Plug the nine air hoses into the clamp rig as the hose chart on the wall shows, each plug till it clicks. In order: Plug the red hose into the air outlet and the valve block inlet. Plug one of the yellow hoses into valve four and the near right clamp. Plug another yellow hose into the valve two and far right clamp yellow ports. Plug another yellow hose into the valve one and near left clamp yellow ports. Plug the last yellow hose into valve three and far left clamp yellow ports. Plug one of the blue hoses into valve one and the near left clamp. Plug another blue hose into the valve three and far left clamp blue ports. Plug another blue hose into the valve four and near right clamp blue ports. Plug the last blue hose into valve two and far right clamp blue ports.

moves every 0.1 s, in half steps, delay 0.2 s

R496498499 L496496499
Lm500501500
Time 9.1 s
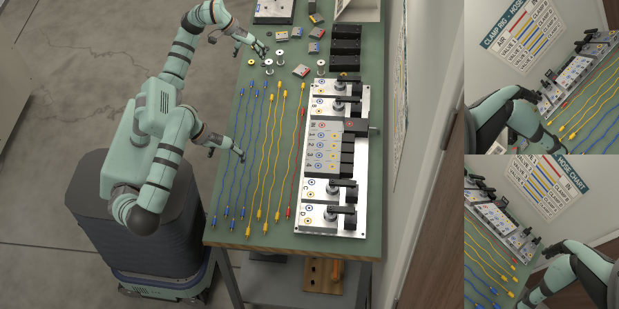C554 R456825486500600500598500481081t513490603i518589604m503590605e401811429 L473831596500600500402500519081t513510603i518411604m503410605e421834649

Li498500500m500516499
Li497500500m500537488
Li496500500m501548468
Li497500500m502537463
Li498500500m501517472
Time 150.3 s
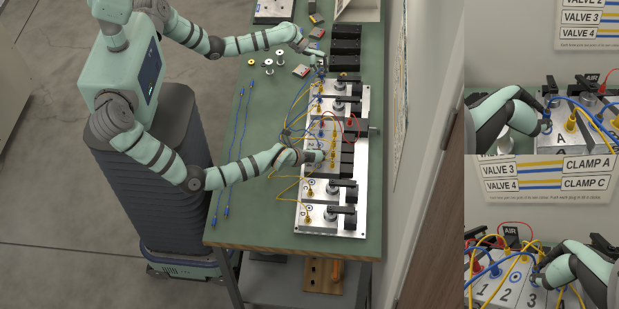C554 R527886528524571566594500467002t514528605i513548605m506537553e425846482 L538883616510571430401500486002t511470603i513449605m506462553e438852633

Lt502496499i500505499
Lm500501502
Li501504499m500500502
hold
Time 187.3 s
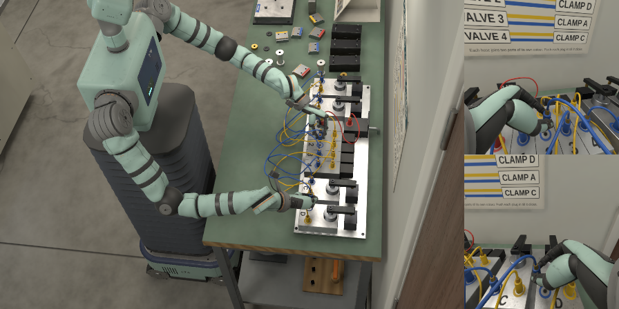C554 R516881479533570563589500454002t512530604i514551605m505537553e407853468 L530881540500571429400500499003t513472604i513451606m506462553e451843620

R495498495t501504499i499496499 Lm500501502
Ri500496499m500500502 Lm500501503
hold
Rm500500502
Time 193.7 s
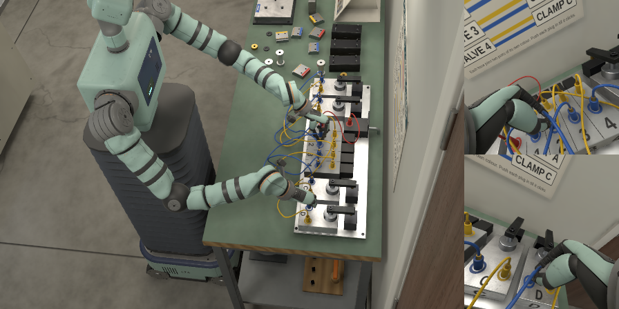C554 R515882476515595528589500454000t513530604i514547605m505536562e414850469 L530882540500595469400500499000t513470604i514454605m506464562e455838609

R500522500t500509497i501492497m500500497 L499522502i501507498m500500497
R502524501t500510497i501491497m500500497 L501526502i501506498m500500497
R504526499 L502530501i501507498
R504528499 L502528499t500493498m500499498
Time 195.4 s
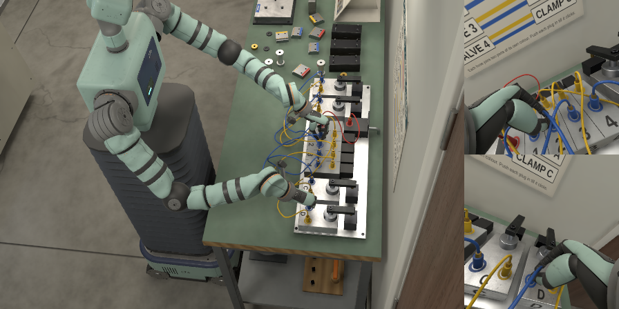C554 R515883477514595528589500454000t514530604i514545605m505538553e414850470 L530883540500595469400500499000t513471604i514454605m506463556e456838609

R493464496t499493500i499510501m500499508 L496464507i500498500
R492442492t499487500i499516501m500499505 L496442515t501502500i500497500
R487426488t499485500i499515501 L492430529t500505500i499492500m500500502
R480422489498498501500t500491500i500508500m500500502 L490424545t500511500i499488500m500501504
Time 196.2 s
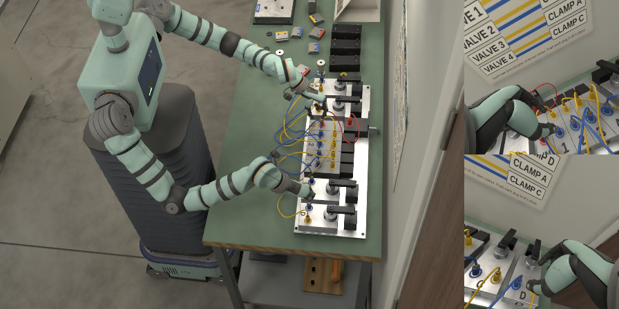C554 R510863473514595527590500456019t513517604i513561605m505536561e413848465 L527863555501595470400500499017t513482605i513441606m506463559e456838624

R466478497499494502500 L474480601
R464482497498494501500 L476484599503500503500
R466486497 L476488599m500500501
R466488495499496502500 L475488597502500501500
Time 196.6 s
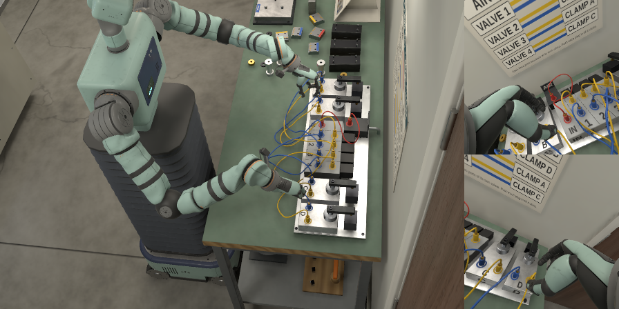C554 R502859472512596526591500460019t513517604i513561605m505536562e408848462 L522858577500596471400500499019t513483604i513439606m505463562e450838642

R466486497499494502500 L474488599502500501500t500499500
R466486497498494501500 L474488599
R466488497498494501500 L475490597502500501500
R468488498500494500500 L476490591504500501500
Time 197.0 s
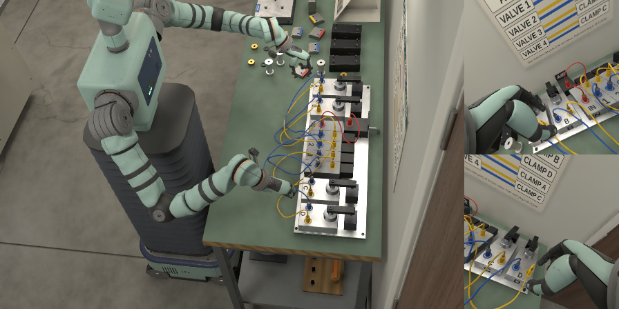C554 R495856471510596525593500463019t513517604i513561605m505536562e404849459 L517856598501596472400500499019t513482604i513439606m505463562e441836659

R474490497500496500500 L481490572
R480492497 L486492552
R485494496499498502500 L489494541
R488496497 L492494531
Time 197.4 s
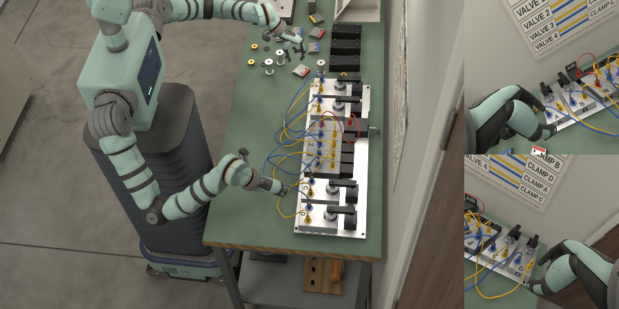C554 R489854471510596525594499465019t513517604i513561605m505536562e399850457 L513855614500596474400500499018t513482604i513439606m505463562e432832669

R494496500500498500500 L494496517
R496496501 L496496507
hold
R498498499
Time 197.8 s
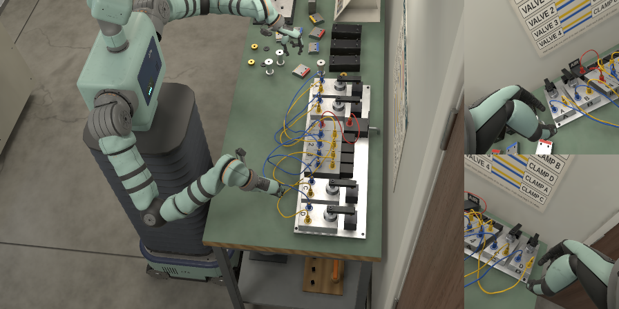C554 R488854471509597525594500467019t513517604i513561605m505536562e399849456 L512854619500596474400500499018t513482604i513439606m505463562e430830672

hold
hold
L499498498
R499498498
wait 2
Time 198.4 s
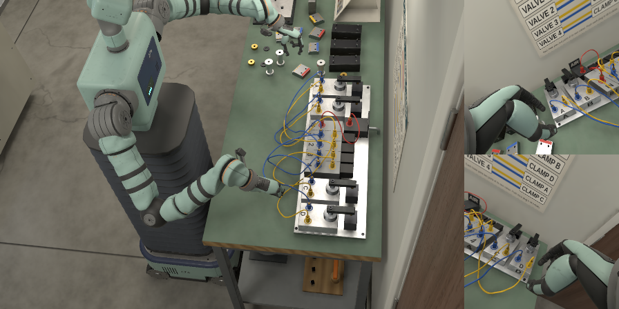C554 R488854470509596525594500467019t513517604i513561605m505536562e399849456 L512854618500596474400500499018t513482604i513439606m505463562e430830672

hold
hold
hold
hold
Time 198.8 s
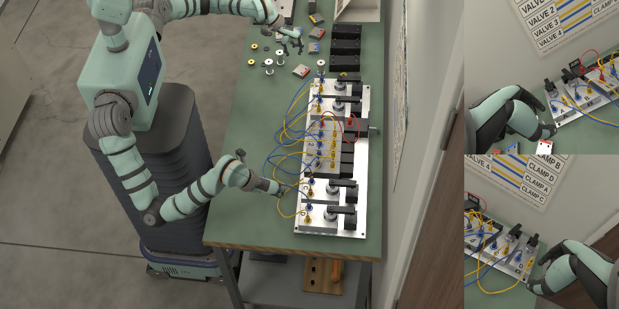C554 R488854470509596525594500467019t513517604i513561605m505536562e399849456 L512854618500596474400500499018t513482604i513439606m505463562e430830672

hold
hold
hold
hold
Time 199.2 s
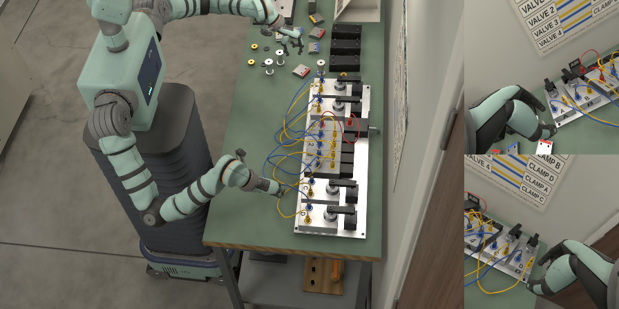C554 R488854470509597525594500467019t513517604i513561605m505536562e399849456 L512854618500596474400500499018t513482604i513439606m505463562e430830672

done
